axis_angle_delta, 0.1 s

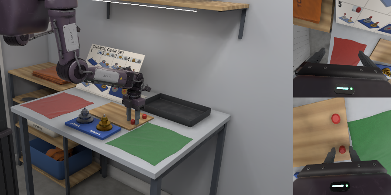R 436 -314 29, -1 0 -100, -25 -97 0, 44. L 590 212 231, 0 0 -100, 0 -100 0, 110. Base. Camera -752 -1012 674, 83 44 -36, 48 -87 5

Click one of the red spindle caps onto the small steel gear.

right position: 0.0 0.0 -0.3; rotation: -0.35 -0.88 -0.32 0.2
left position: 0.0 0.0 0.0; rotation: -0.42 0.90 -0.08 0.1
base: 0.0 0.0 0.0
